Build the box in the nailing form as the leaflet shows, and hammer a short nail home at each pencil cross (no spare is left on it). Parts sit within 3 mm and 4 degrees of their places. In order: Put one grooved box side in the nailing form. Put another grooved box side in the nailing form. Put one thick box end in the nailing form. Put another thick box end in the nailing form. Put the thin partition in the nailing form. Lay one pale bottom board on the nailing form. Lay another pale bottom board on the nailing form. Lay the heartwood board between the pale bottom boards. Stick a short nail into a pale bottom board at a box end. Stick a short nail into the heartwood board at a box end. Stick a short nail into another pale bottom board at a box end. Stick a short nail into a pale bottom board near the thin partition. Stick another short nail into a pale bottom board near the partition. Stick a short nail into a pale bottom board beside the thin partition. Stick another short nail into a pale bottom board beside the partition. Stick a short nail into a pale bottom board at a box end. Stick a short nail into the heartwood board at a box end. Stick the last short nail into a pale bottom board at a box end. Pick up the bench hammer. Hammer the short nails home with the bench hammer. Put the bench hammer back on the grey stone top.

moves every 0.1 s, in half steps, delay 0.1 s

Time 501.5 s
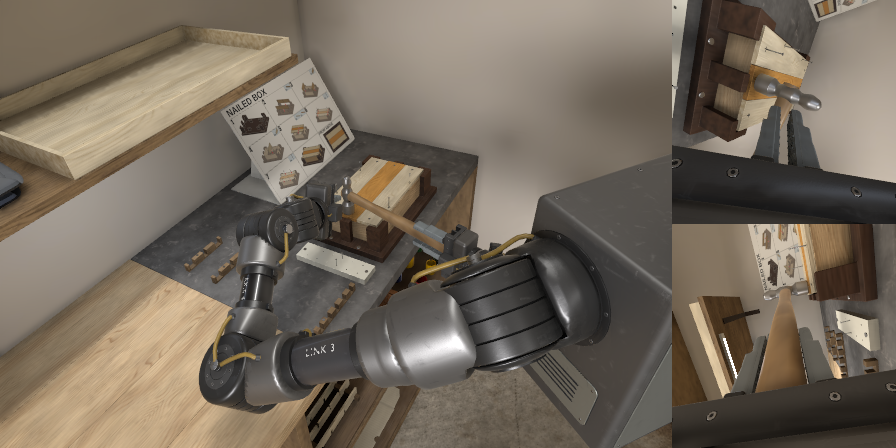C538 R529665446430501572500600499036e633685413 L489655469530544585515410541010e455646354

R527348483529500527500e489488521
R525338483529502531500e481486521
R496518500494500494500e498500496
R471698521456500458500e513512477
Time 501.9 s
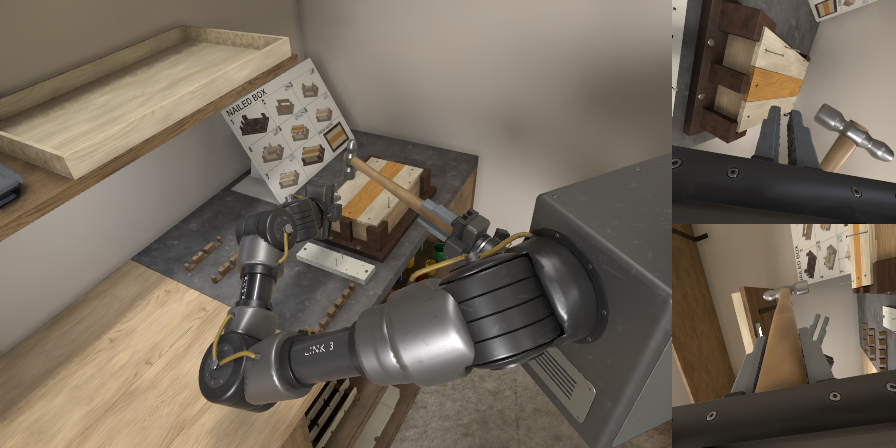C538 R533644444433478570484597516032e632683415 L489655469531544585515410541010e455646354

R481658519467500467500e515512483
R508464498508500510500e502498506
R527348483529500527500e489490519
R527334481531500531500e484494507
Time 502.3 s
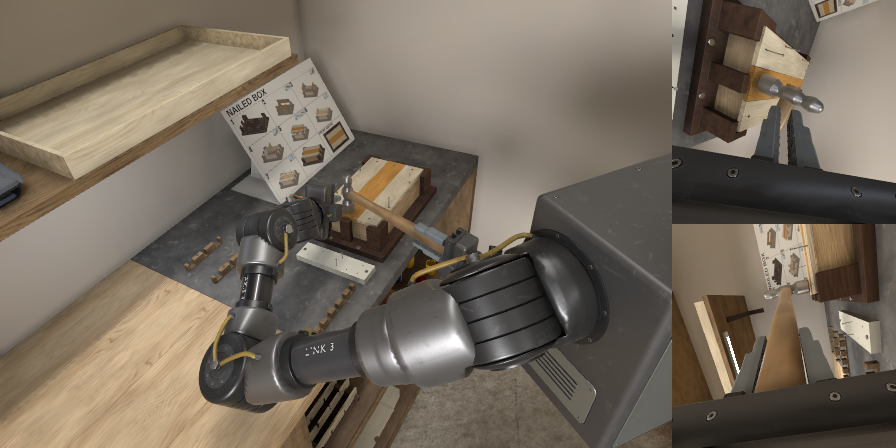C538 R530662446431493572495600505032e634685414 L489655469530544585515410541010e455646353

R504486498502500502500e503510476
R475666517460500464500e514520457
R473706523454500456500
R496544504492500490500
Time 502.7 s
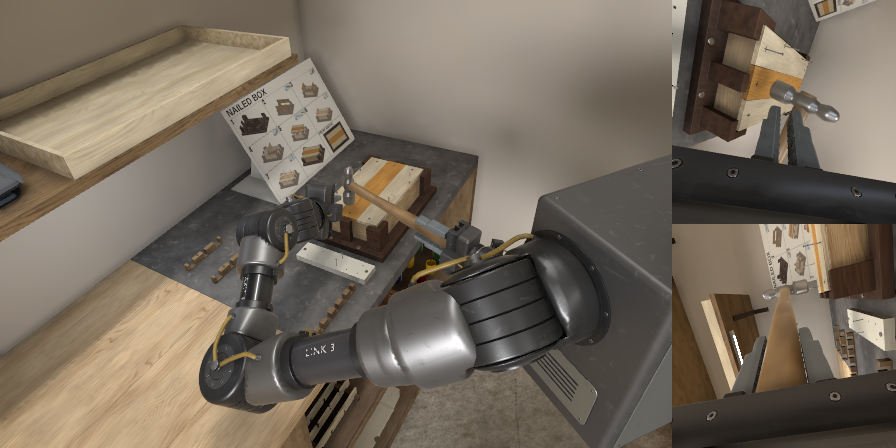C538 R530663446431499572499600500033e633685411 L489655469530544585515410541010e455646354

R520408489521500515500
R527324481533500531500e481486525
R525328481536500534500e477482531
R517398485521500521500
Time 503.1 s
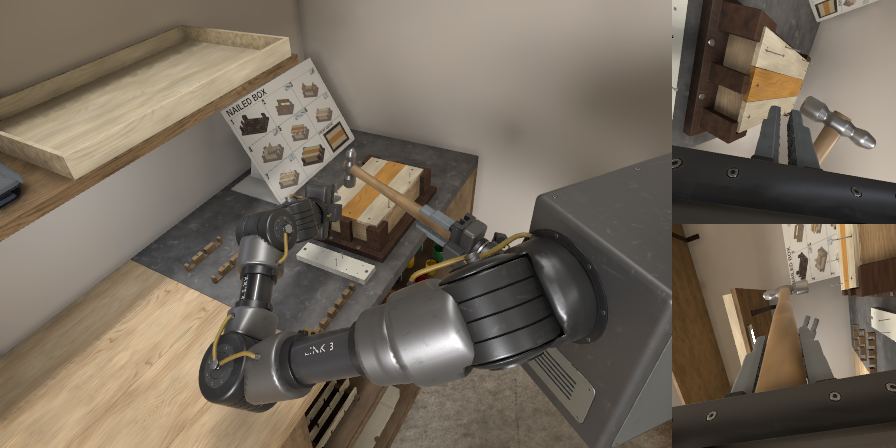C538 R533645444432478570485598516032e633685411 L489655469531544585515410541010e455646354

R508466494508500510500
hold
R500496500
R498496500 L498498500
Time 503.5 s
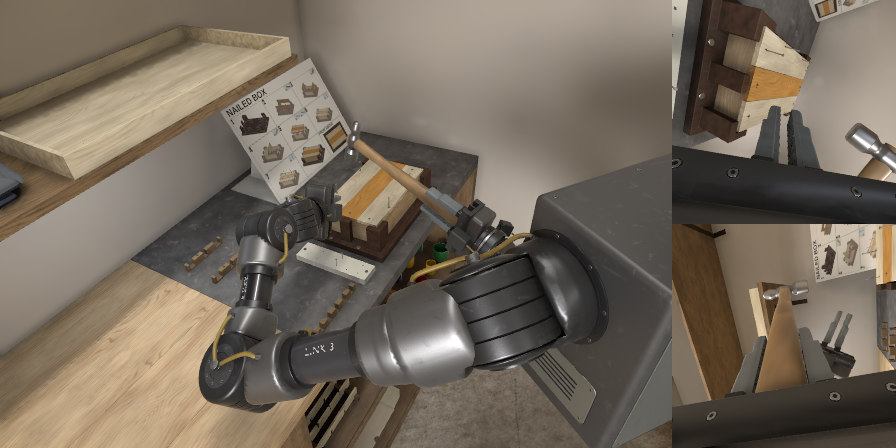C538 R534637443434472569480596520032e631684413 L489655469531544585515410541010e455646354

R488494509504500502500 L480492511
R475492519504498502500 L459488526
R453488532502498500500 L444496537
R440486543502496500500 L444506537
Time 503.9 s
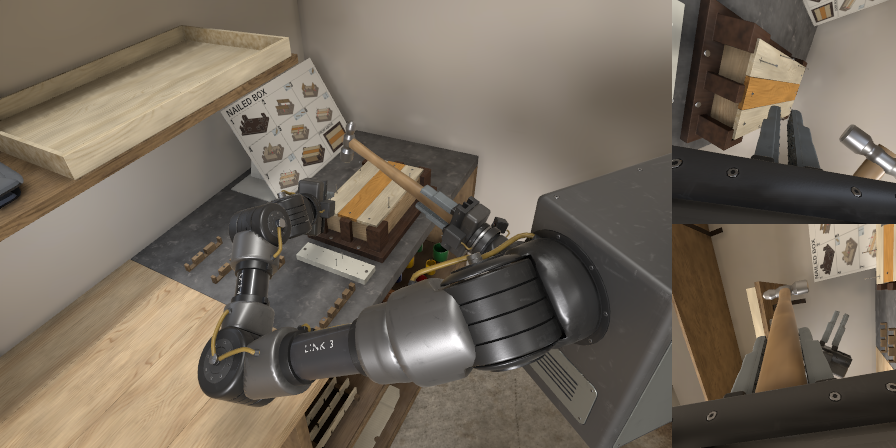C538 R531637445432473569481596519032e630683414 L484653472531544585515410541010e455644355

R442486541500498498500 L461510522
R457488532502498500500 L482504509
R477492515
hold
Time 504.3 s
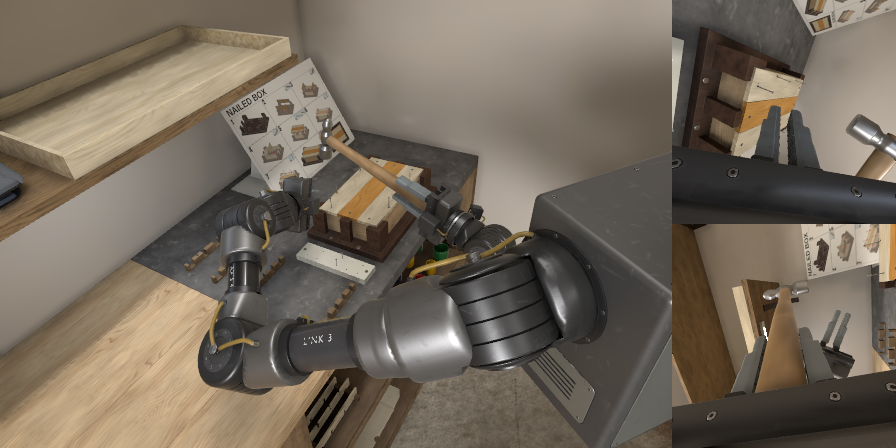C538 R520636452430478568485598516032e622678420 L477655476531544584515410541010e455643358

R500494500
R502496500
hold
R502540500494500494500e512504499
R500632500471498471500e525518481 L502498498
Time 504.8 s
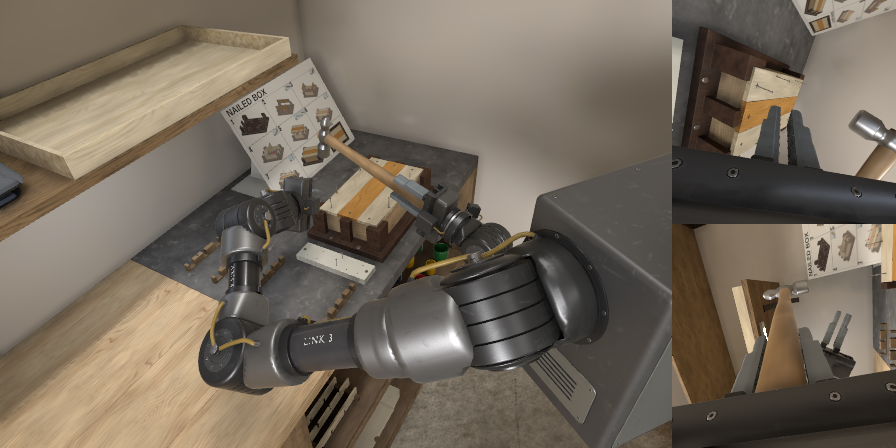C538 R520636453430477568484597516032e622678420 L477655476531544585515410541010e455643359

R502654500467498467500e529522477
R504554502492500492500
R502430502523502521500
R500378502529500529500
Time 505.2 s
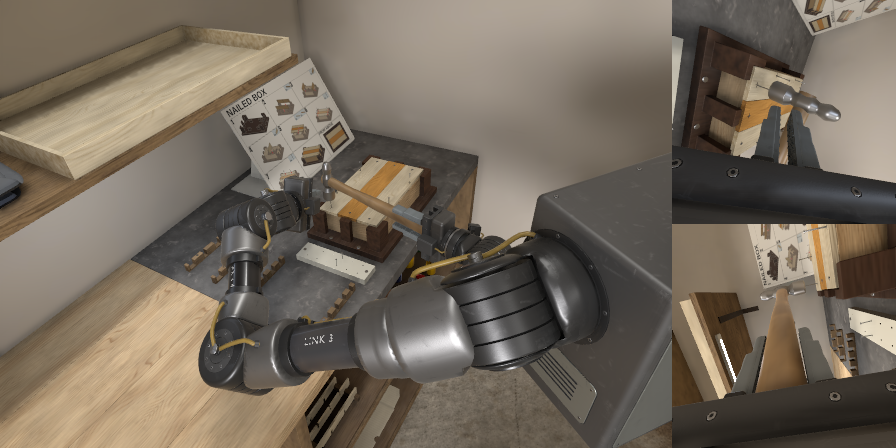C538 R520655453428498569498600502032e626680418 L477655476530544585515410541010e455643358

R500426498521500521500
R500568498485500487500e514510491
R502628498471500471500
R502548500492500492500
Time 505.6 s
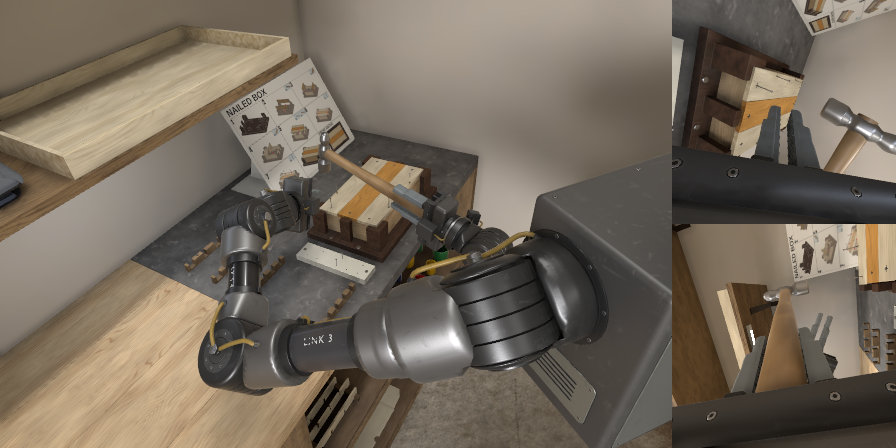C538 R520642453429484569489599512032e624679419 L477655476531544585515410541010e455643358

R502430500523500521500
R500378502529500529500
R500428498519500519500
R500566498485500487500e510508490
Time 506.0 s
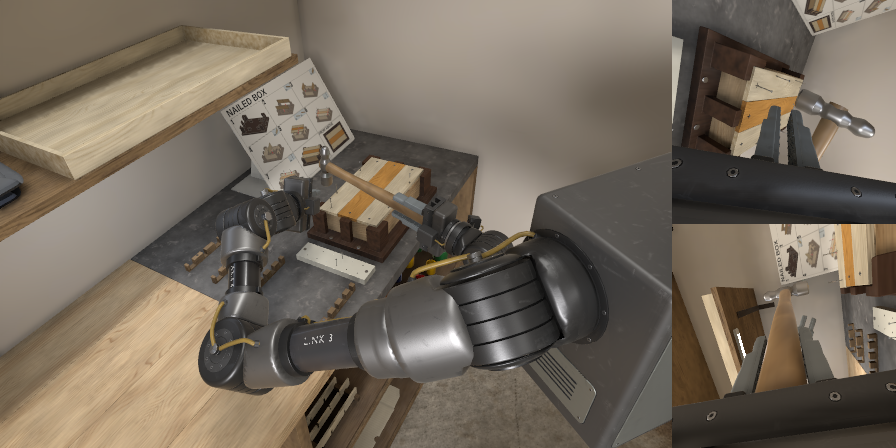C538 R520644453429487569491599510032e624679419 L477655476531544585515410541010e455643358

R502630496471500471500e519518479
R504548500492500492500
R502432502523500521500
R500378502529500529500
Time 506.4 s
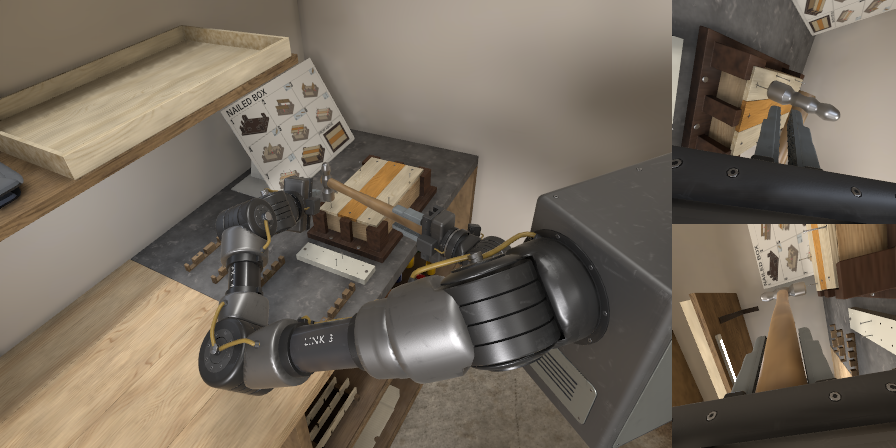C538 R520655453428498570498600501032e626680418 L477655476530544585515410541010e455643358

R500426498521500521500
R500568496485500487500e511510487
R502628498473500471500
R504546500494500494500
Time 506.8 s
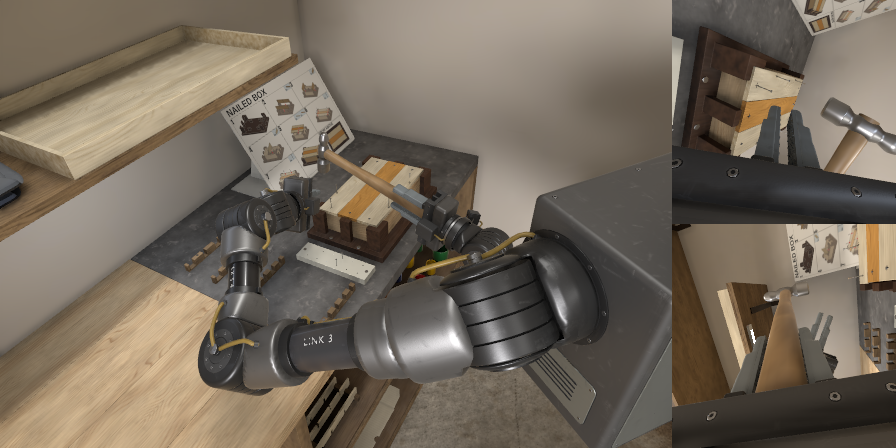C538 R520646453428488569492599508032e624679419 L477655476531544585515410541010e455643358

R502422502527500527500
R502370500538500536500
R502428498523500523500e491488518
R500582498477500479500e507510486
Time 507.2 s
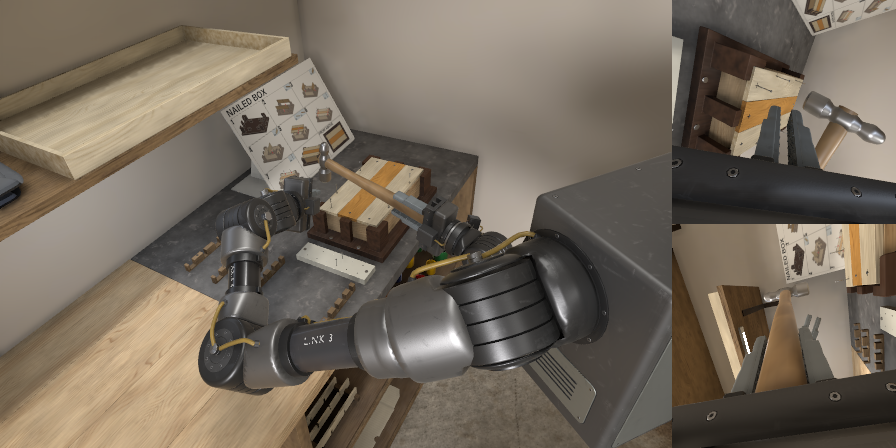C538 R520643453429481568487598513032e625679420 L477655476531544585515410541010e455643358

R498648500458500460500e515518471
R502556498487500487500e507508488
R502424500525500525500e495490516
R504366500538500536500e485480531
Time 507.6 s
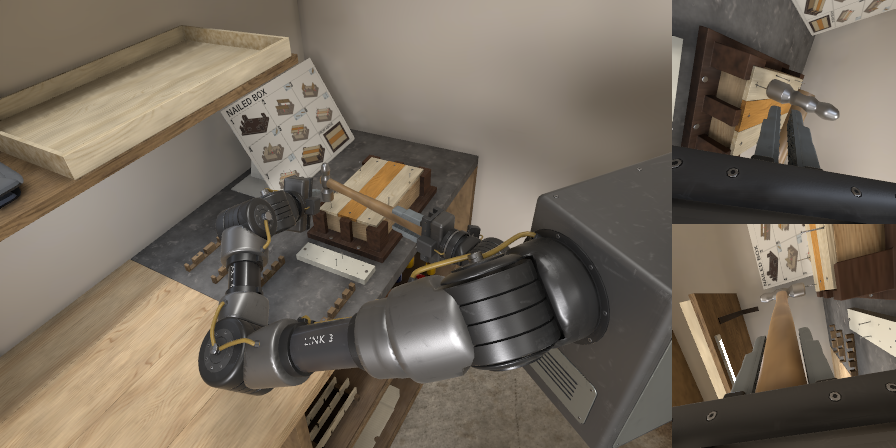C538 R520656453428497570498600502032e626680417 L477655476530544585515410541010e455643358

R502420498525500527500
R500578500481500481500
R498648498458500460500
R502554498487500487500e508508490
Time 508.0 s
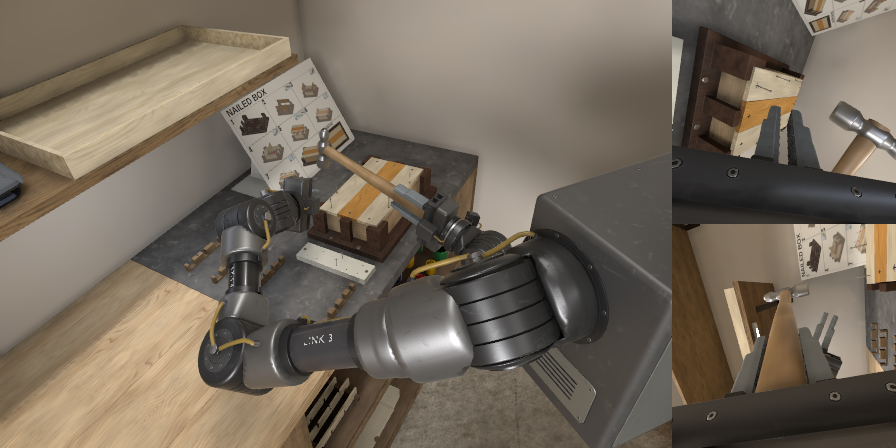C538 R520646453429486569490599510032e625679419 L477655476531544585515410541010e455643358

R502422500525500525500e495488522
R504364502538500536500e486478537
R502420498525500527500
R500576498481500481500
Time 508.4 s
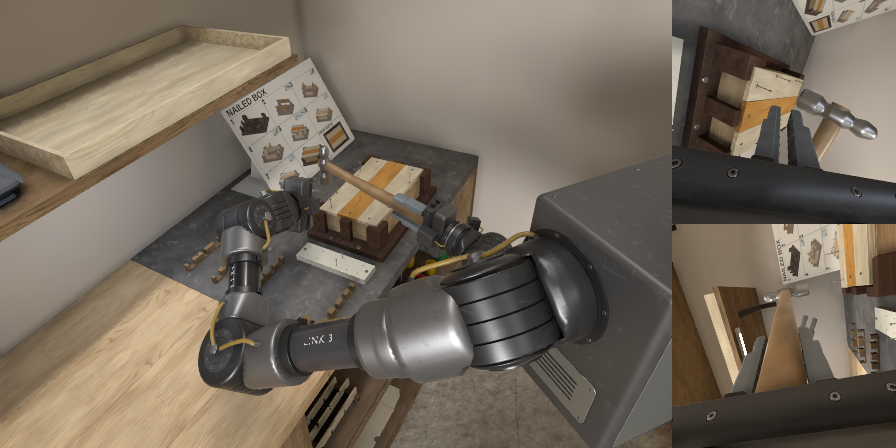C538 R520644453429483569488599512032e625679420 L477655476531544585515410541010e455643358

R500642496460500460500
R510542490487500487500e507510488
R515398487527500527500e495490518
R519334485540500538500e486478535
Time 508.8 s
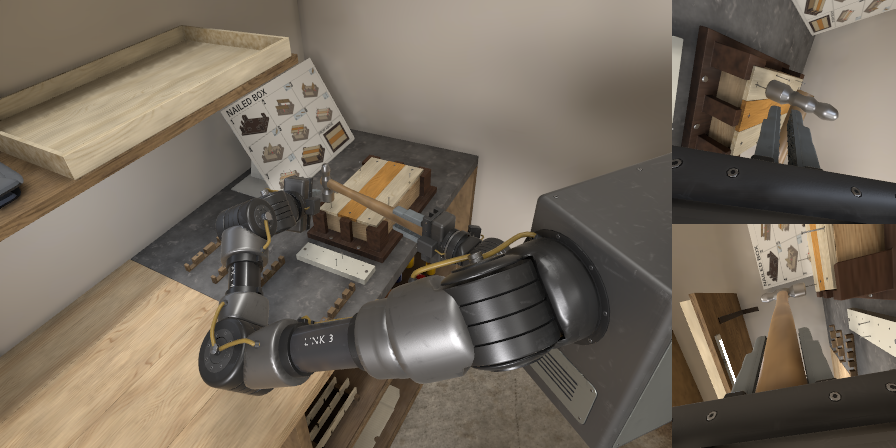C538 R520655452428498570498600502032e626681417 L477655476530544585515410541010e455643358

R519344485540500540500
R513410487523500525500
hold
R500496500504500504500
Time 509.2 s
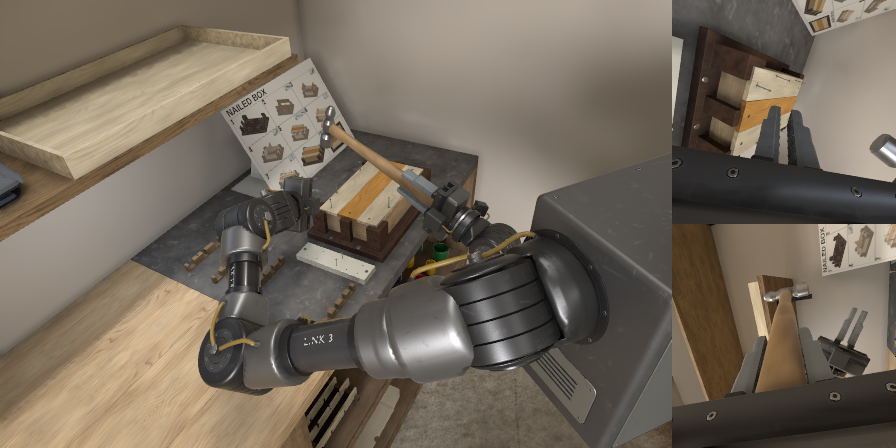C538 R524630450432470566478595522032e623677422 L477655476531544585515410541010e455643358

hold
R502494500
R504494500504502504500
R502510504500504500500
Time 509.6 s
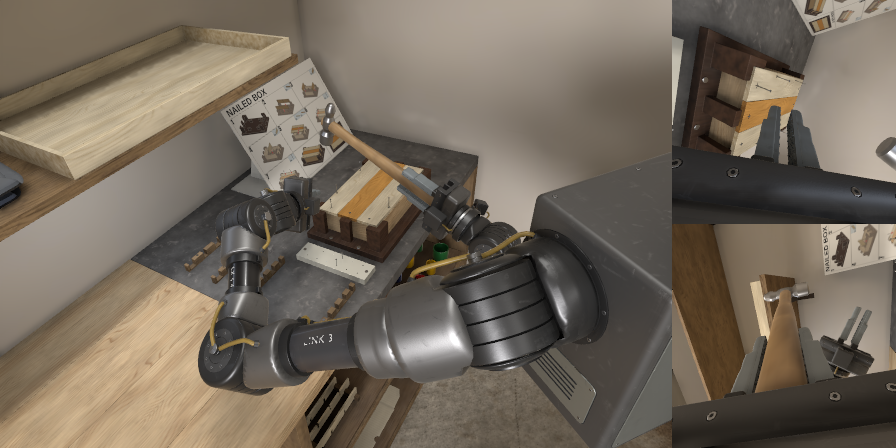C538 R523630450431470566479595521032e623677422 L477655476531544585515410541010e455643358

R481630519473504473500e509518474
R463752532446502446500e518526461
R479680521462500462500e519518477
R510482502508498508500e510498510
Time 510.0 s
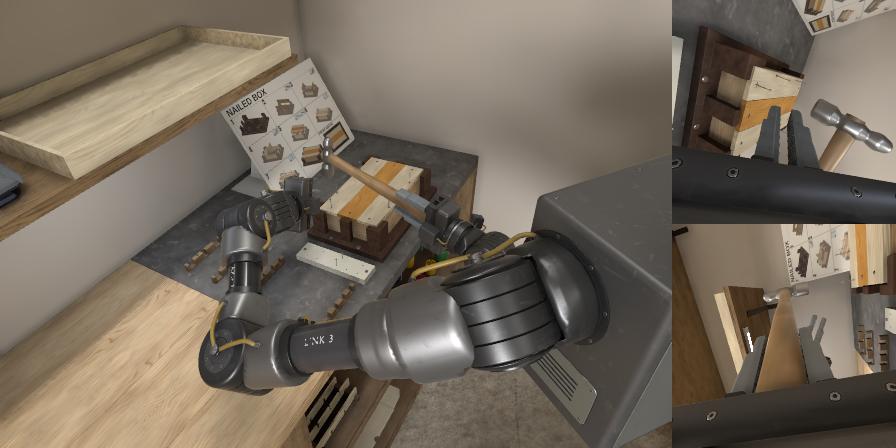C538 R520652453429495571497600504032e624680417 L477655476530544585515410541010e455643358

R529352487529498527500e497486530
R529320483536498538500e490480534
R502488498504498508500e504498508
R473690519460498460500e515516479
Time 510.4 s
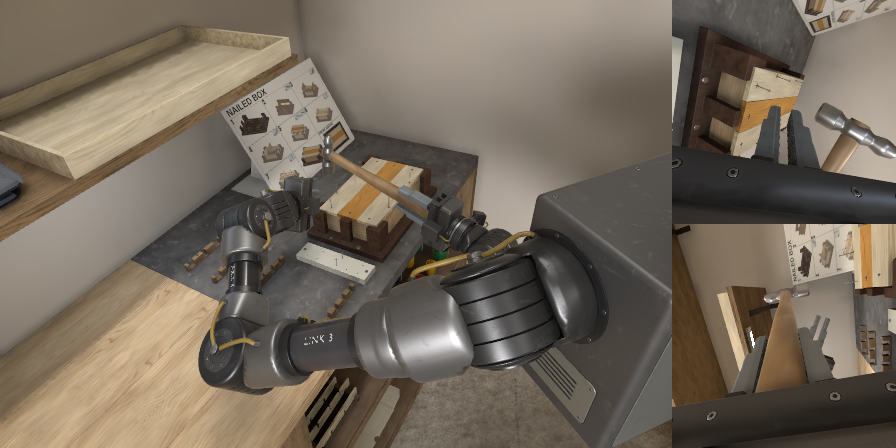C538 R522643453430485569490599511032e625679420 L477655476531544585515410541010e455643358

R479672519464500462500e515516477
R506482500504500504500e500498502
R525354485529500529500e489486523
R527322479538500538500e481480529
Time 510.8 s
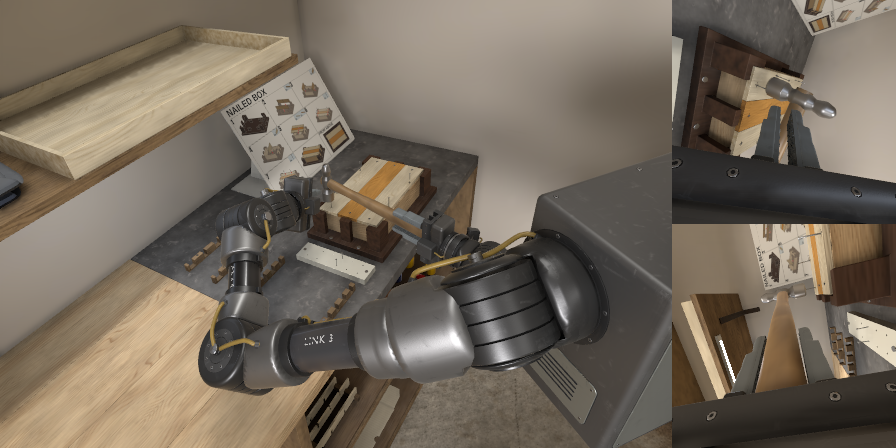C538 R521656454428496570498600504032e627680418 L477655476530544585515410541010e455643358

R500492498506500508500e502500502
R471690519460500460500e513516473
R477674519462500462500e513516475
R504488500504500504500e502500502
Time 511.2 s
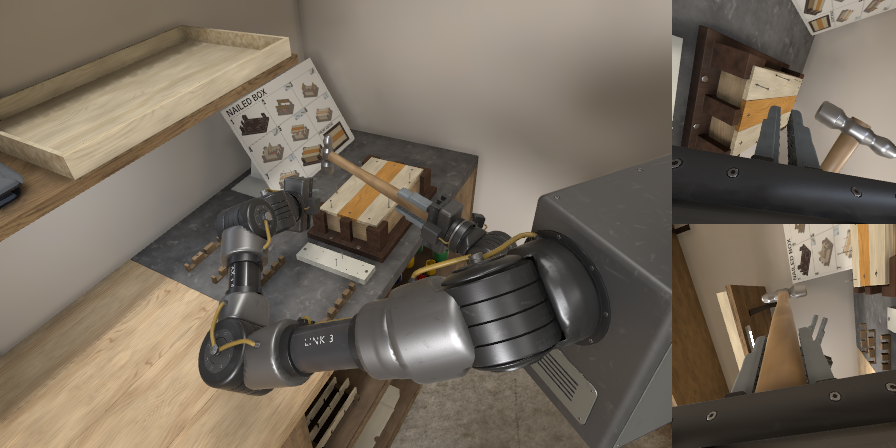C538 R522644453429484569489599511032e626680419 L477655476530544585515410541010e455643358

R527356485531500531500e493486522
R527324481538500540500e483480527
R502492498504500506500e500498502
R471692519458500458500e511516475
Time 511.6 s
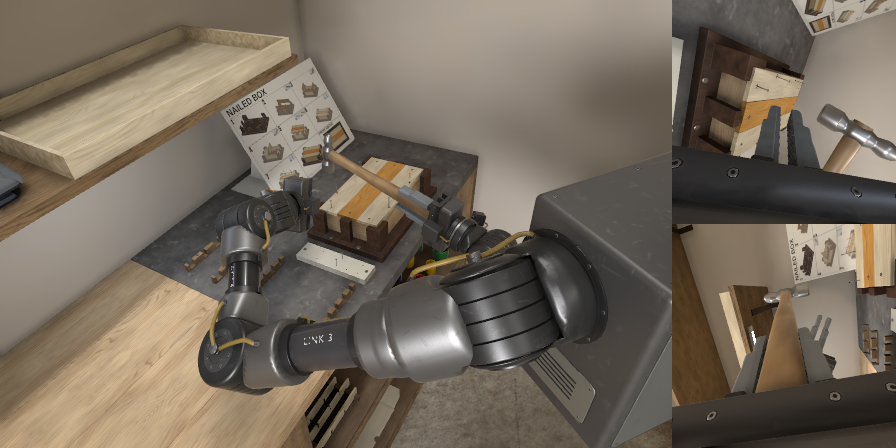C538 R523639452430478568484598516032e625678421 L477655476531544585515410541010e455643358

R477674519462500462500
R504488498504500504500
R525352485529500529500
R527322481538500538500e483480529
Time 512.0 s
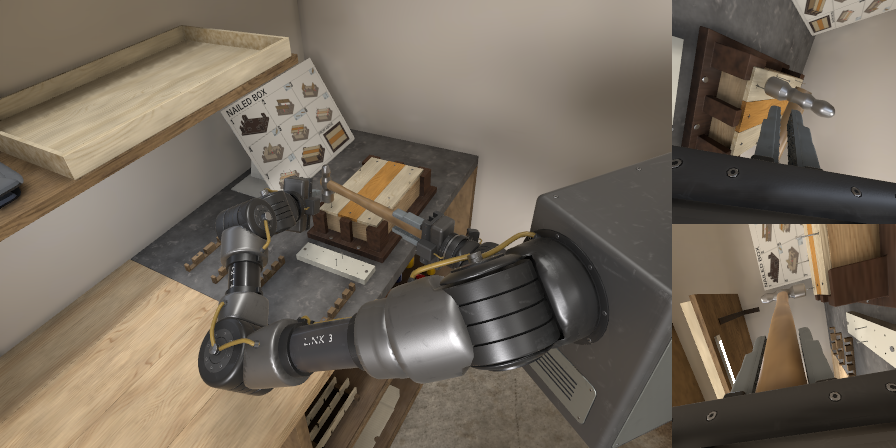C538 R520659454428497570498600503032e627680419 L477655476530544585515410541010e455643358

R500496498504500504500e500498504
R471690519460500460500e511514477
R477674519464502464500e513518475
R506488500504500504500e502500502
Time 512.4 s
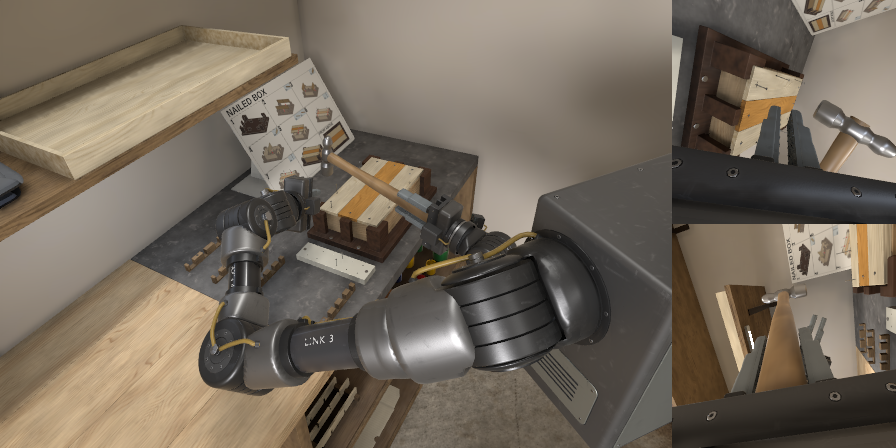C538 R521652454428493569495600506032e626680419 L477655476530544585515410541010e455643358

R527356483531500531500e493488522
R527322481538500540500e485480529
R500492498504500506500e500498502
R471692521458500458500e511516475
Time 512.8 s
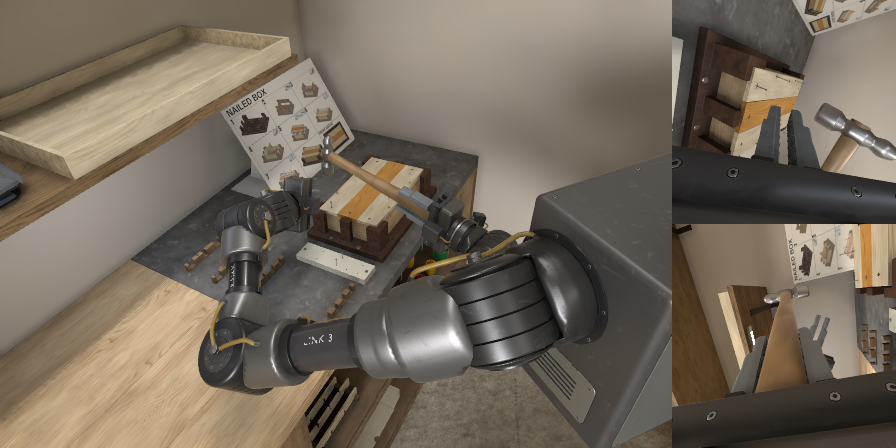C538 R523639452430478568485598515032e625678421 L477655476531544585515410541010e455643358

R477676519462500462500
R506484498504500506500
R527354483531500531500
R531306477542500542500e481476531
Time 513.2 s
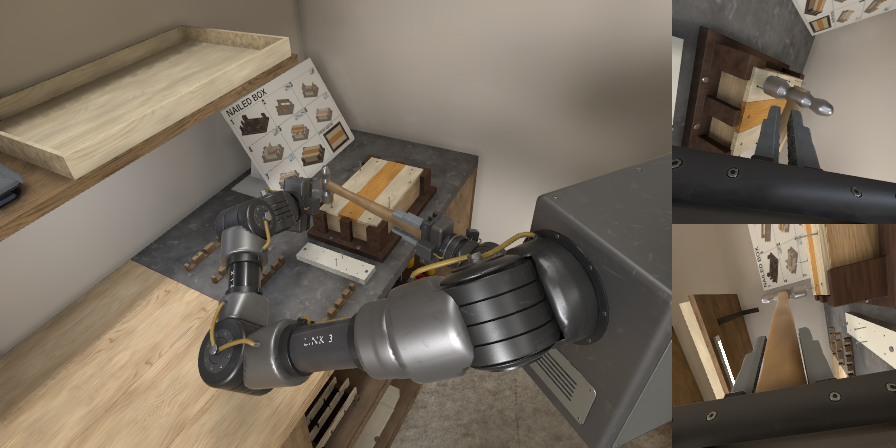C538 R520657454428496570498600503032e627680419 L477655476531544585515410541010e455643358

R523360481536500536500
R512434491517500517500
hold
hold
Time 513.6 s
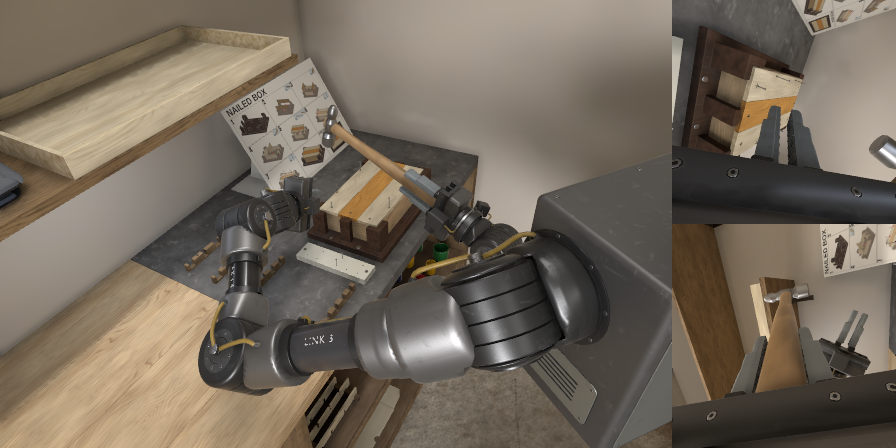C538 R525631451432470566479595521032e625677423 L477655476530544585515410541010e455643358

hold
R504498498504502506500
R500526502498502502500
R477652519471502471500e515520473
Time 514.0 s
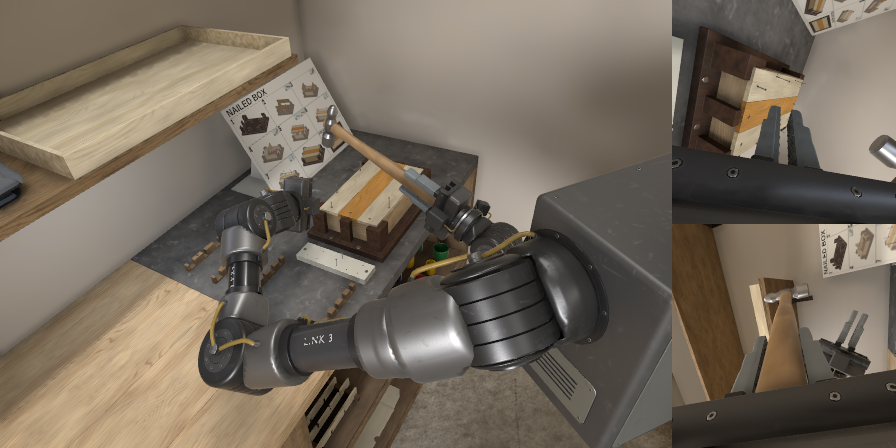C538 R525631451432470567479595521032e624677423 L477655476531544585515410541010e455643358

R459756528445500444500e518524465
R477668515466502463500e509516476
R506470494510502510500e496500498
R523358481527502527500e485488513
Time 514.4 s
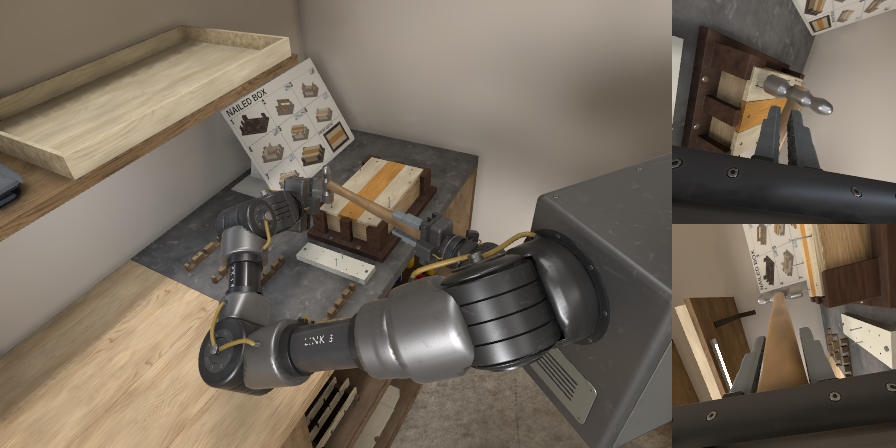C538 R520660455429499571499600500034e627681418 L477655476530544585515410541010e455643358

R521344481529502531500e479484517
R492526498492502494500e492500490
R467702517454500456500e505516470
R479656515467500467500e509514478
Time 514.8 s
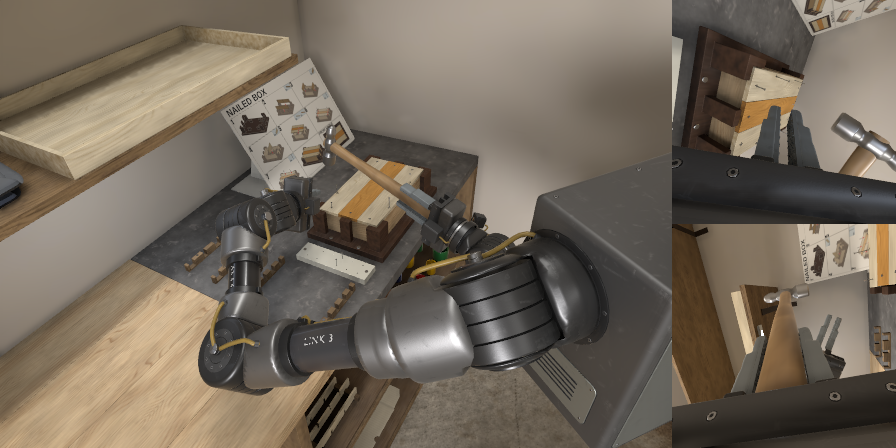C538 R522643452432481571486598513032e624679419 L477655476530544585515410541010e455643358

R510464498510500510500e502498506
R529352485527502525500e491486522
R525340483529500529500
R494514500494500494500
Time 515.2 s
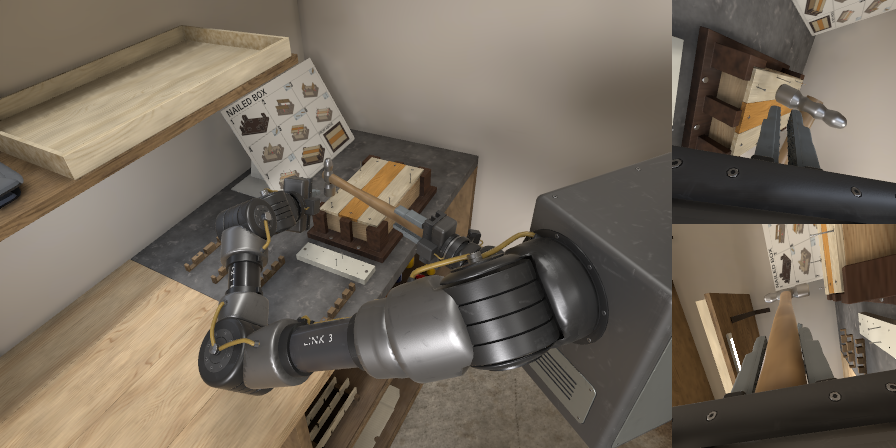C538 R521651453431487571491599509032e625680418 L477655476531544585515410541010e455643358

R469696519456500456500e507516474
R479656515467500467500e509514480
R508468498508500510500e502498510
R527352485529500527500e493486524
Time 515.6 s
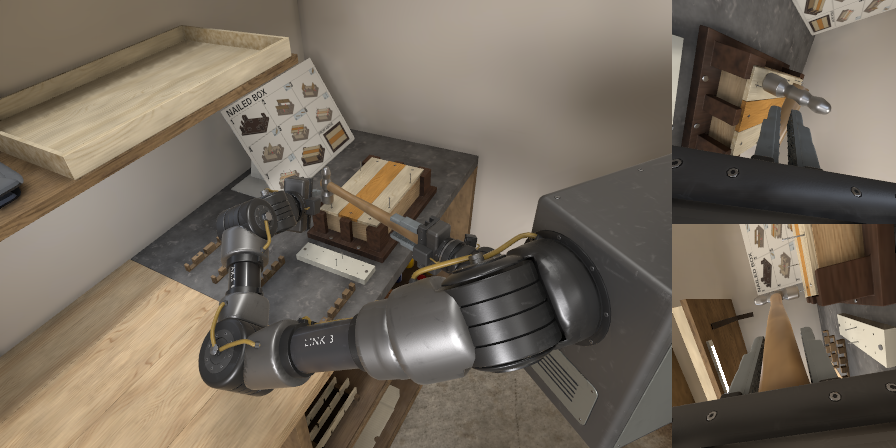C538 R519663454431498572498600501036e625681416 L477655476530544585515410541010e455643358

R527340483529500529500e487482527
R496518500494500494500e498500496
R469696519456500458500e507516472
R479658517467500467500e509514478
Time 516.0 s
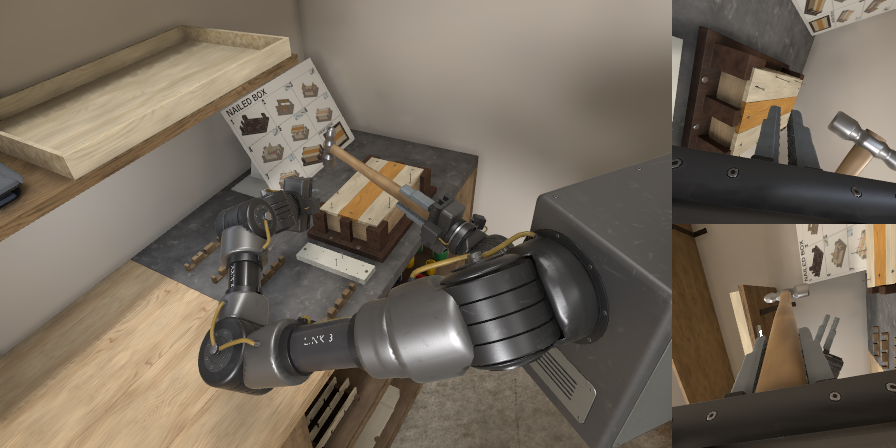C538 R522643452432481571487598513032e624679419 L477655476530544585515410541010e455643358

R508468498508500510500e502498506
R529350483527500527500e493486524
R527340481529500529500
R496516500494500492500
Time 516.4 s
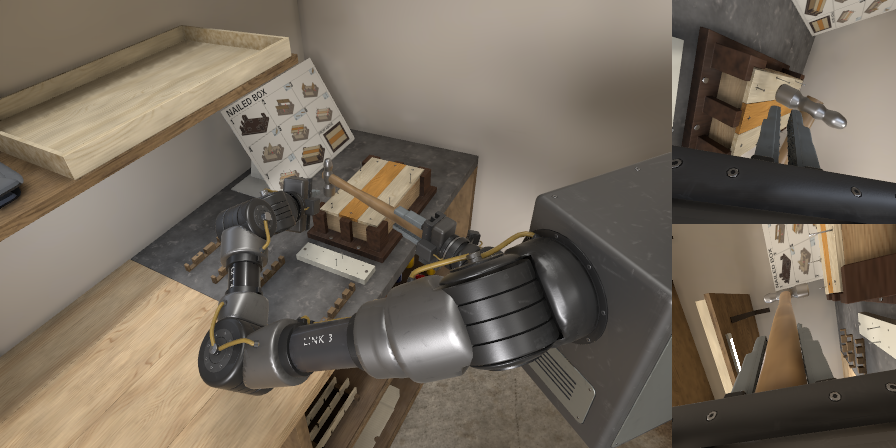C538 R521651453431486571490599510032e625680418 L477655476531544585515410541010e455643358

R469700521454500456500e507516472
R479654517467500467500e509512482
R508466498510500510500e500496510
R527350485527500525500e491486524
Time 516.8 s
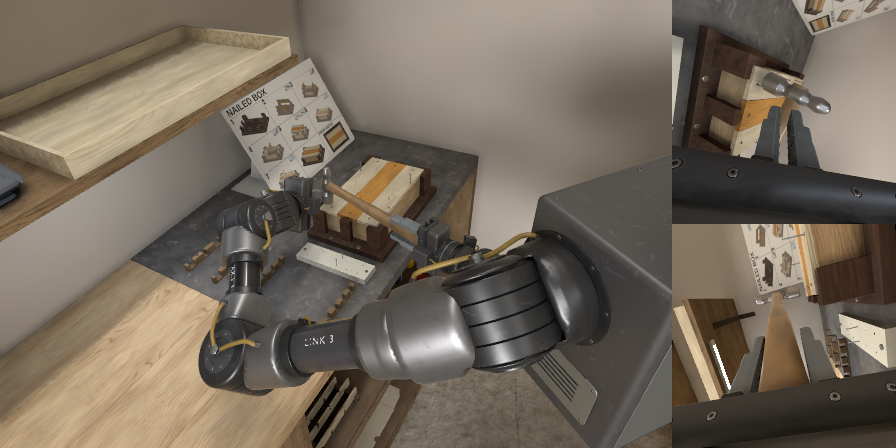C538 R519664454431497572497600502035e625681416 L477655476530544585515410541010e455643358

R527342483529500529500e485482525
R496514500494500494500e496498498
R469698519454500456500e507514472
R479658517465500468500e509514478
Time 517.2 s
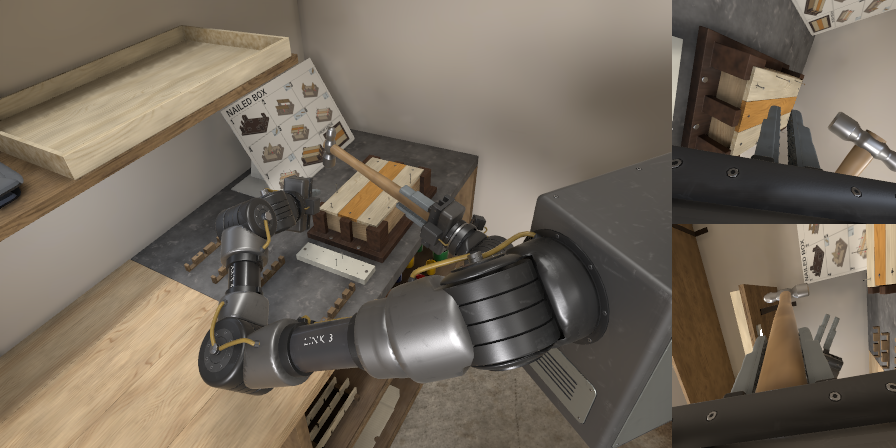C538 R523641451432477570484597516032e624679420 L477655476531544585515410541010e455643358

R508468498508500510500e502498504
R527352485529500527500e493488524
R531316481536500534500e483480531
R521368483529500529500e485484525
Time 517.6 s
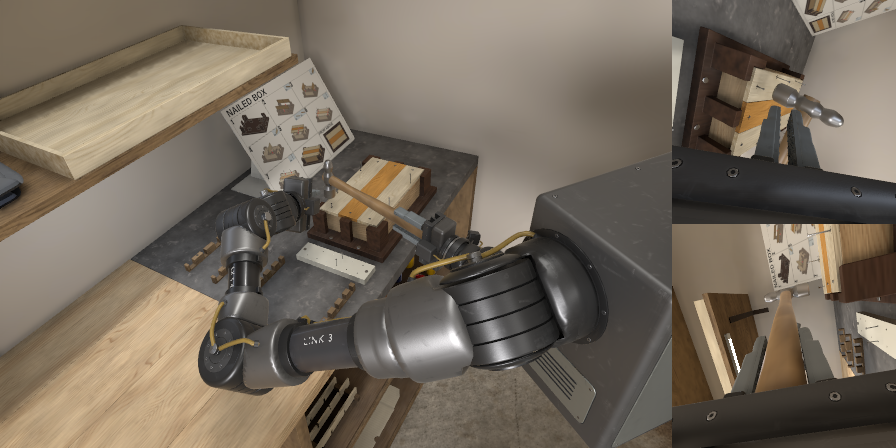C538 R521652453431487571491599509032e625680418 L477655476531544585515410541010e455643358

R512440491e493490512
hold
hold
hold
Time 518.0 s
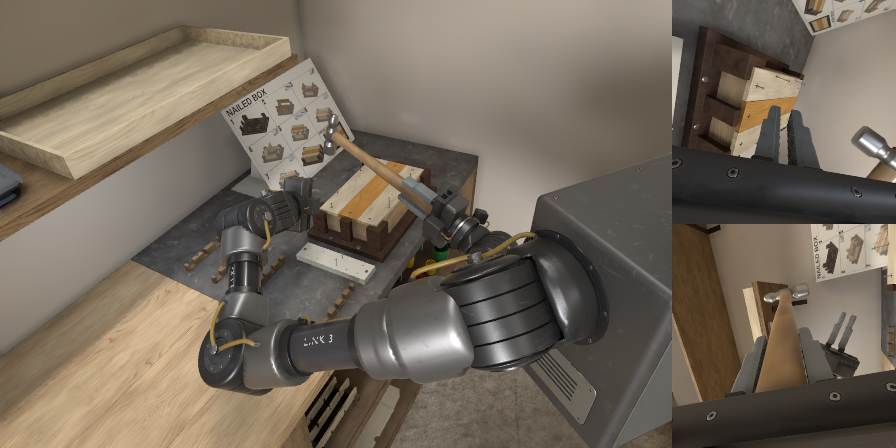C538 R524635451433473569481596519032e623678421 L477655476531544585515410541010e455643358

R475644517471500471500
R459758528443498444500e518524463
R477682519462500462500e517518477
R510462496510500510500e503496512
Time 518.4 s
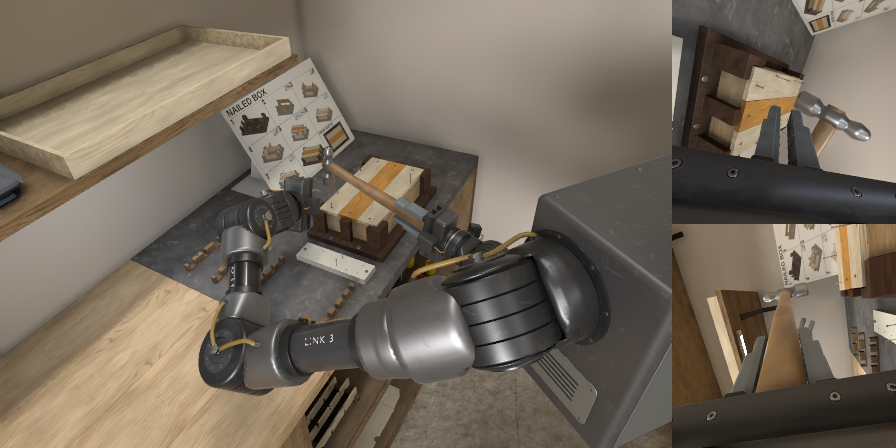C538 R521650452431487571491599509032e625680417 L477655476530544585515410541010e455643358

R529350485527500527500e491486524
R527338483529500531500e485482527
R496518502492500494500e498500498
R469698519454500456500e507514474
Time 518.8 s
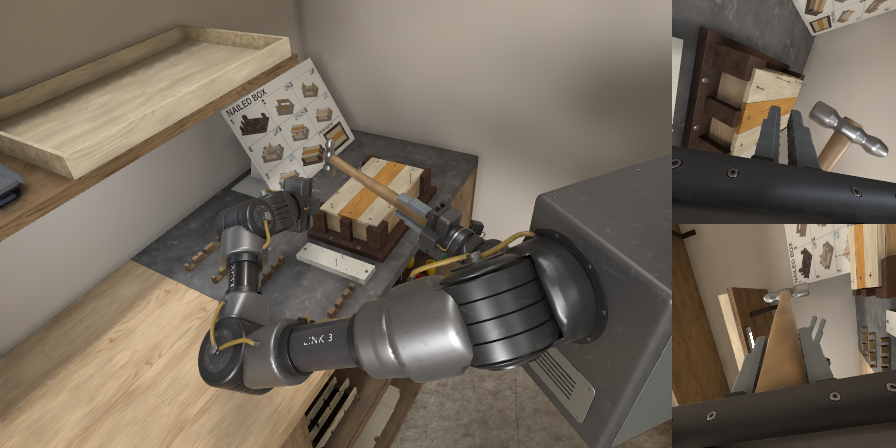C538 R522647452431482570487598513032e625679420 L477655476531544585515410541010e455643358

R479658517466500465500
R508464498510500510500
R529348483529500527500
R529340483529500531500e487484527
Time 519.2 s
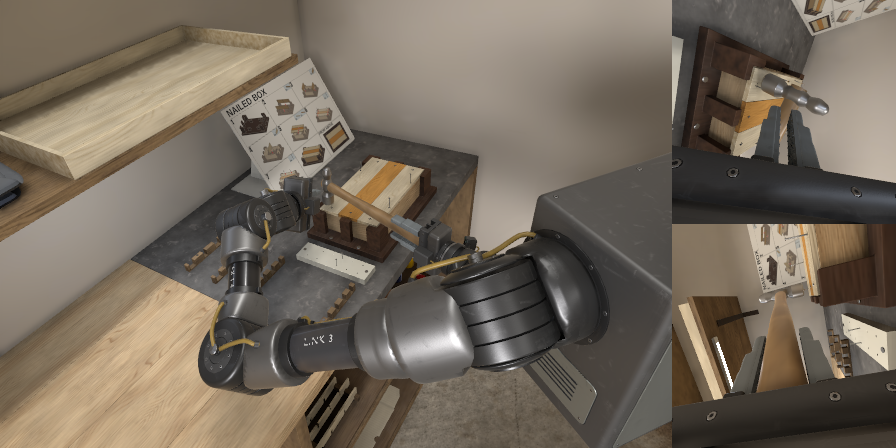C538 R519660453430493571495600505032e626680418 L477655476530544585515410541010e455643358

R496518500494500494500e498498500
R469700519456500456500e507514476
R479658517466500465500e509514478
R508468498508500510500e500498506
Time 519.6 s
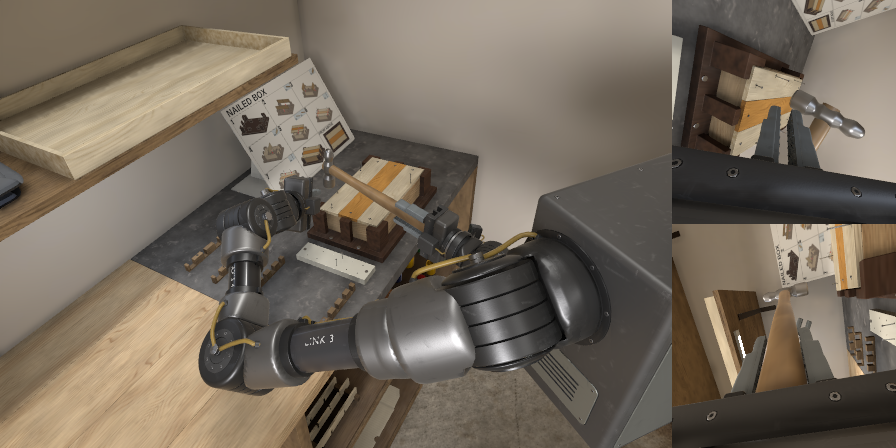C538 R521651452431488571492599508032e625680418 L477654476530544585515410541010e455643358

R527350483529500529500e493486524
R527340483531500531500e485482525
R496518500496500494500e498500496
R469698519456500456500e507516472
